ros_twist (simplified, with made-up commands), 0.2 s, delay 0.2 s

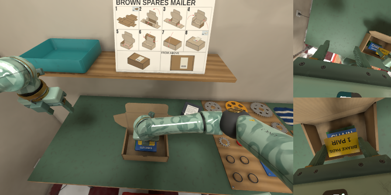R 391 -39 138, 25 -4 -97, -17 -99 0, 84. L 438 294 357, 21 -1 -98, -1 -100 1, 68. Base. Head -6 45. Camera 103 -8 736, 70 -8 -71, -11 -99 0

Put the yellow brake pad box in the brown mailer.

right_twist: {linear: {x: 0.000, y: 0.000, z: 0.000}, angular: {x: 0.00, y: 0.00, z: 0.00}}
right_gripper: {position: 0.073}
left_twist: {linear: {x: 0.000, y: 0.000, z: 0.000}, angular: {x: 0.00, y: 0.00, z: 0.00}}
left_gripper: {position: 0.068}
cmd_vel: {linear: {x: 0.000, y: 0.000}, angular: {z: 0.00}}
head: {pan: 0.00, tilt: 0.00}
